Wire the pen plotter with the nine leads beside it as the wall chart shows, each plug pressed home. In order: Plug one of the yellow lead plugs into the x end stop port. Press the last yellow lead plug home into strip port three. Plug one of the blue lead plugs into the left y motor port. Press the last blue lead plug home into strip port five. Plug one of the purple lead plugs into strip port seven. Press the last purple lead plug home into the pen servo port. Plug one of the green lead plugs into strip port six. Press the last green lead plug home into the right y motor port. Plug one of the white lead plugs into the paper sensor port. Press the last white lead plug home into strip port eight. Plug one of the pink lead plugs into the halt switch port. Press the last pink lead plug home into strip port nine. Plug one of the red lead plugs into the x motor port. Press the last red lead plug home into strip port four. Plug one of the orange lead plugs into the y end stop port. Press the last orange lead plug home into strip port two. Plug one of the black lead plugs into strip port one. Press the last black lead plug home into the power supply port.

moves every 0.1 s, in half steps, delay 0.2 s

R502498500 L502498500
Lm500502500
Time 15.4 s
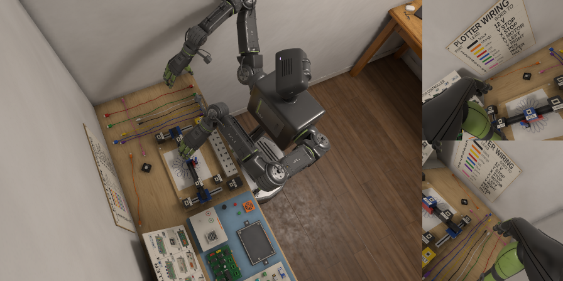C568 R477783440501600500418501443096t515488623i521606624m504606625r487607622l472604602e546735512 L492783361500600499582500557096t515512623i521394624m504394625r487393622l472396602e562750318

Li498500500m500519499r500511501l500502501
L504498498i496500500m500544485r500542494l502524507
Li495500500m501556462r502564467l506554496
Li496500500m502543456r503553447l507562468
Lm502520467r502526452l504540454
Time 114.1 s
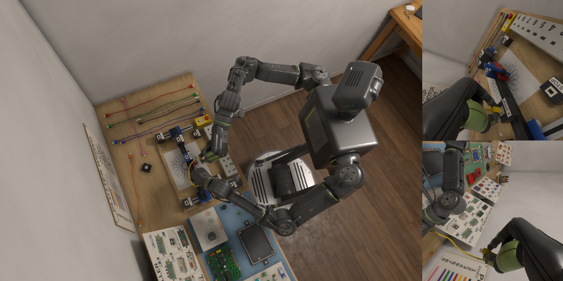C568 R504750334430564468541500409001t517533625i516556627m507544566r490542559l478541554e546752432 L496833334467594487545504411000t512463623i516443626m507455563r490457556l478459551e586807286

hold
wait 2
L508514498499496498500t505480493i505524490
L510516497502494499500t505479492i505524489
L510518494503492498500
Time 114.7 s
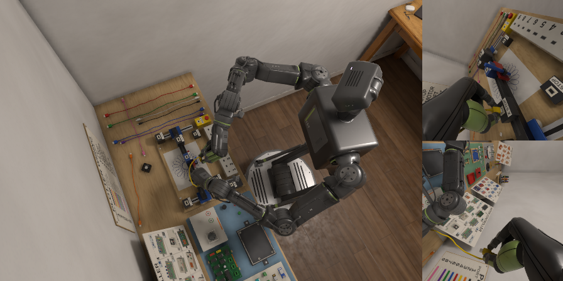C568 R504750334430564468541500409001t517533625i516556627m507544566r490542559l478541554e546752432 L496833334467594487545504411000t512463623i516443626m507455563r490457556l478459551e586807286

L510518494503492498500i505525489
Rt499508497m500500501
L510518497
L505520497
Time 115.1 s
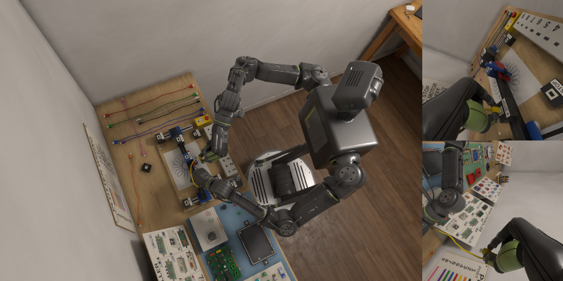C568 R504750334430564468541500409001t517533625i516556627m507544566r490542559l478541554e546752432 L497833334467594488549507413000t511463623i516442626m507455563r490457556l478459551e587809285

L501520495
L504518495
hold
hold
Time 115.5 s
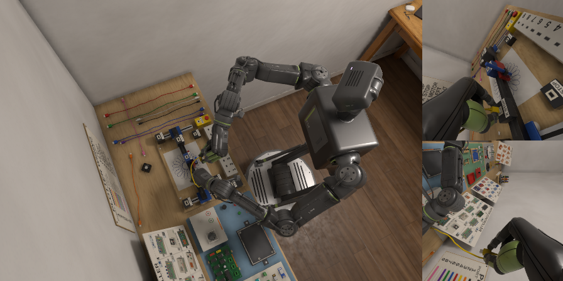C568 R504749334430564468541500409001t515533624i516556627m507544567r490542559l478541554e546752432 L497833334467594488550507414000t511462623i516442626m507455563r490457556l478459551e588809285

hold
hold
Rt501508498 L508520493501496497500t507477490i506529486
L509522492502494499500t507474488i506532484
L511524491502492499500t508473488
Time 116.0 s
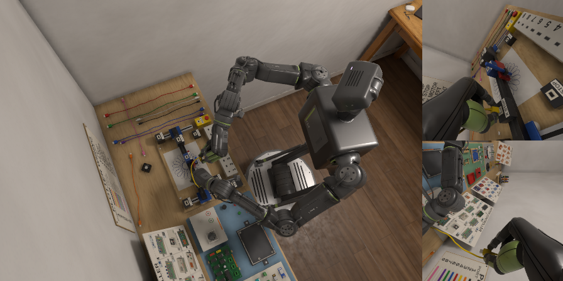C568 R504750334430564468541500409001t515533624i516556627m507544567r490542559l478541554e546752432 L497834334467594488550507414000t511462623i516442626m507455563r490457556l478459551e588809285

L511526491503492498500
L511526491i506533483
hold
L507526491
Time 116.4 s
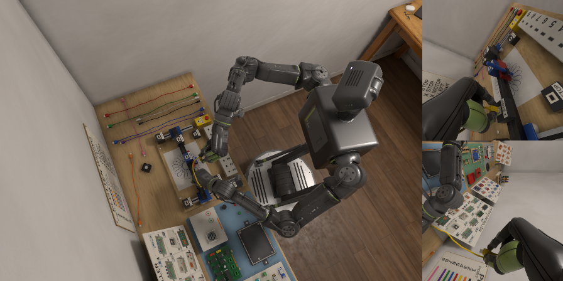C568 R504749334430564468541500409002t516533624i516555627m507544567r490542559l478541554e546752432 L497834334465593490554511417000t509459622i516441627m507455563r490457556l478459551e590811285

L504526491
hold
L507524491
hold
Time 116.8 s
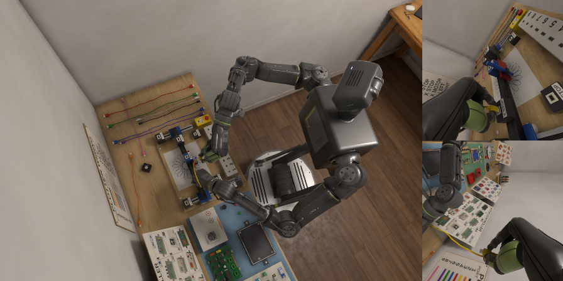C568 R504749334430564468541500409002t516533624i516555627m507544567r490542559l478541554e546752432 L497834334465593490554511417000t508458621i516440627m507455563r490457556l478459551e590811285

hold
L508526490498510497500t510476489i507536482
L508526490498520497500i507536481
L508526490498526497500
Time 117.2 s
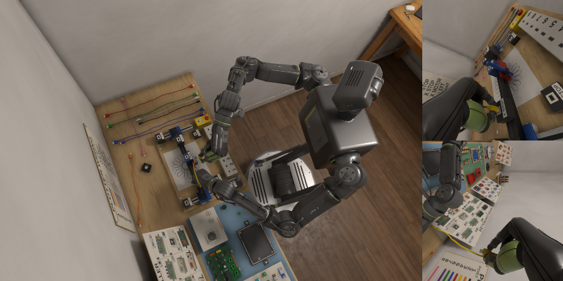C568 R504750334430564468541500409002t516533624i516555627m507544567r490542559l478541554e546752432 L497834334465593490554512416000t508458621i516440627m507455563r490457556l478459551e590811285

L507528489498524497500
Rt502509498 L510530489498516497500
L510534489
L511536491
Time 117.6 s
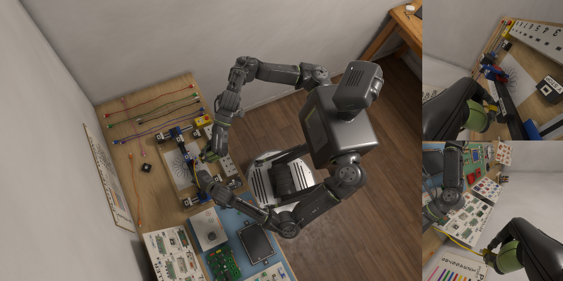C568 R504750334430564468541500409002t516533624i516555627m507544567r490542559l478541554e546752432 L498835334463593497539512409000t508457621i515439627m507455563r490457556l478459551e590810284

L511536491
L508538490
L508540490
hold
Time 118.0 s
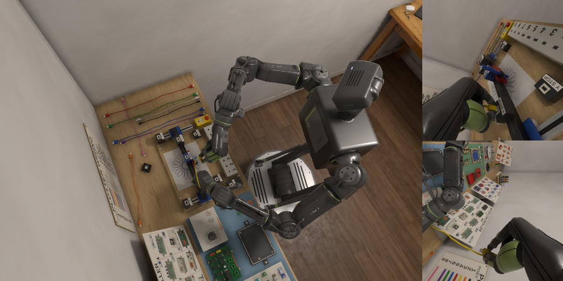C568 R504749334430564468541500409002t517533625i516556627m507544567r490542559l478541554e546752432 L498835334461592498538513408000t508457621i515439627m507455563r490457556l478459551e590810283

hold
hold
L506534494492502491500t510481492i507534484
L504528495489502490500t509483494i506532486
L502522496488504491500t509485495i506530488
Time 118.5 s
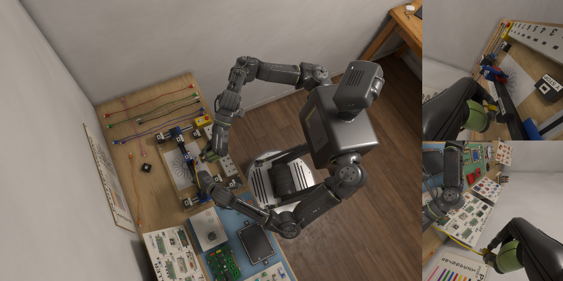C568 R504749334430564468541500409002t517533625i516556627m507544567r490542559l478541554e546752432 L498835334461592498537514408000t508457621i515439627m507455563r490457556l478459551e590810283

L501518497488504491500t508486496i505528489
L502512499490504492500t508487496i505527490
L500508500491502493500i505526490
L500504500490502494500
